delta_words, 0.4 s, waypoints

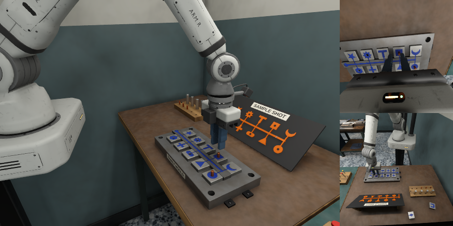R 130 316 497, 1 100 0, 44 0 -90, 21. Base. Camera 400, -2 40 92, 100 4 0

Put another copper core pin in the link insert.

R left 21 away 148 tipaway 0 B500500500
